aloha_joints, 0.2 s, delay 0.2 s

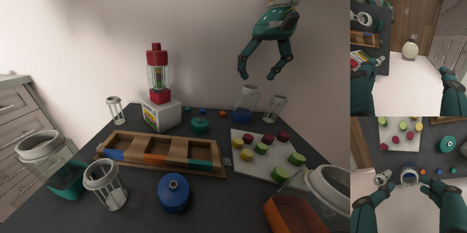R joints 88 49 -67 68 89 -93 -43, 576 -218 170, -1 0 -100, 16 99 0, 53, tips 0 -38 145, 12 32 146, -12 32 146. L joints 88 90 -59 92 104 -104 -64, 439 421 317, 1 0 -100, -1 100 0, 126, tips 0 75 145, 12 -74 147, -12 -74 147. Torso joints 480. Base. Head 4 33. Camera 197 6 254, 84 5 -55, 6 -100 0
[1.533, 1.563, -1.021, 1.605, 1.809, -1.818, -1.112, 1.00, 0.000, 0.075, 0.145, 0.012, -0.074, 0.147, -0.012, -0.074, 0.147, 1.543, 0.854, -1.174, 1.193, 1.555, -1.618, -0.749, 0.42, 0.000, -0.038, 0.145, 0.012, 0.032, 0.146, -0.012, 0.032, 0.146, 0.480, 0.000, 0.000, 0.000, 0.063, 0.577]

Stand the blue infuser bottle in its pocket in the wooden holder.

[1.532, 1.563, -1.022, 1.604, 1.809, -1.817, -1.112, 1.00, 0.000, 0.075, 0.145, 0.012, -0.074, 0.147, -0.012, -0.074, 0.147, 1.526, 0.837, -1.178, 1.162, 1.536, -1.593, -0.767, 0.44, 0.000, -0.037, 0.145, 0.012, 0.036, 0.146, -0.012, 0.036, 0.146, 0.480, 0.000, 0.000, 0.000, 0.063, 0.577]
